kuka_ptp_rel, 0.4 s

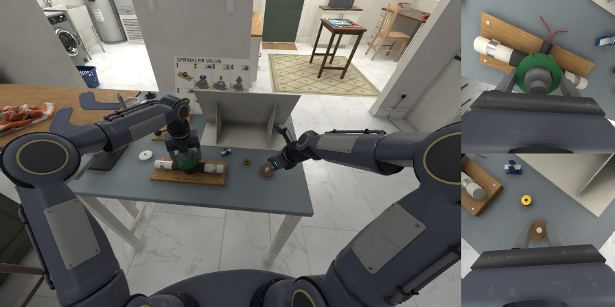R joints -2 16 -8 112 14 24 125, 506 -207 70, 48 31 -82, 55 -83 0, 33. L joints 5 45 37 75 -43 81 -136, 542 112 86, 0 0 -100, 11 -99 0, 83. Torso joints 390. Base. Head -6 46. Camera 53 -8 605, 69 -7 -72, -10 -100 0

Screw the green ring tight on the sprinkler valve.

L: GRIP(105.0)
